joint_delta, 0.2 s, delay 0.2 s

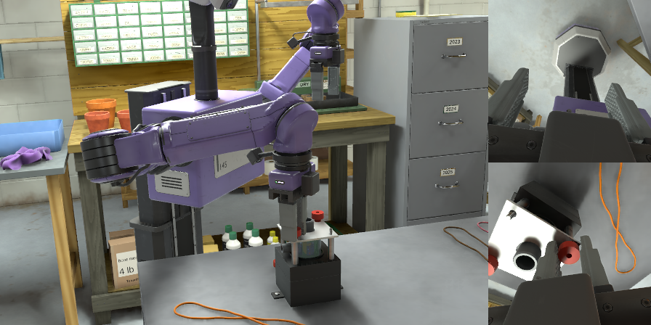R joints 122 70 71 102 -35 -123 75, 478 -362 148, 0 0 -100, -2 -100 0, 27. L joints 153 47 74 113 94 130 -161, 325 152 322, 0 0 -100, 0 -100 0, 94. Torso joints 684. Base. Camera 920 -1253 550, -50 82 -26, 86 51 -4

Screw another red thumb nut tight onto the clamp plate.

R490466498461494518481500 L500498501499501500501500 B500500500
